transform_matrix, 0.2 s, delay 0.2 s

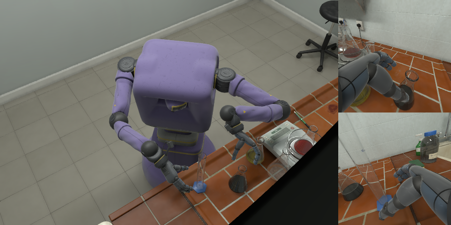R 653 152 85, -20 77 -61, 97 26 1, 83, tips 17 -11 104, 26 92 107, 7 92 107. L 554 377 146, 70 -3 -71, -4 -100 0, 73, tips 17 4 106, 26 -84 107, 7 -84 107. Camera 1330 244 1291, -64 -15 -75, -20 98 -3
right matrix: -0.164 0.966 -0.201 0.653 0.584 0.259 0.769 0.152 0.795 0.008 -0.606 0.085; gripper: 0.083; thumb: 0.017 -0.011 0.104; index: 0.026 0.092 0.107; middle: 0.007 0.092 0.107
left matrix: 0.709 -0.042 0.704 0.554 -0.030 -0.999 -0.029 0.377 0.704 0.000 -0.710 0.146; gripper: 0.073; thumb: 0.017 0.004 0.106; index: 0.026 -0.084 0.107; middle: 0.007 -0.084 0.107

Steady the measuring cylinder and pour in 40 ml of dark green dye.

right matrix: -0.163 0.966 -0.202 0.651 0.583 0.259 0.770 0.179 0.796 0.008 -0.606 0.059; gripper: 0.060; thumb: 0.017 0.004 0.106; index: 0.026 0.079 0.107; middle: 0.007 0.079 0.107
left matrix: 0.709 -0.041 0.704 0.576 -0.030 -0.999 -0.029 0.374 0.704 0.000 -0.710 0.111; index: 0.026 -0.085 0.107
